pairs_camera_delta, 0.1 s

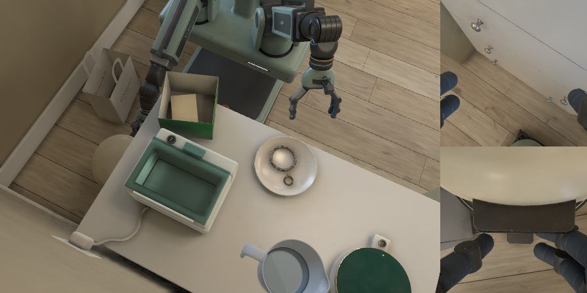R -318 -41 1481, -23 66 71, -84 -50 19, 35, tips 0 -27 146, 12 26 147, -12 26 147. L 266 -96 1015, 3 78 63, -99 9 -6, 99, tips 0 59 146, 12 -58 147, -12 -58 146. Camera 1797, 3 -36 -93

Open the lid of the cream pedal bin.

R: position x=-15 y=-1 z=-59 rotation rx=-1.8 ry=-1.3 rz=-0.1 grip=-1 thumb thumb_x=+0 thumb_y=+0 thumb_z=+0 index index_x=+0 index_y=+0 index_z=+0 middle middle_x=+0 middle_y=+0 middle_z=+0 | L: position x=+0 y=+0 z=+0 grip=+1 thumb thumb_x=+0 thumb_y=+0 thumb_z=+0 index index_x=+0 index_y=+0 index_z=+0 middle middle_x=+0 middle_y=-1 middle_z=+0
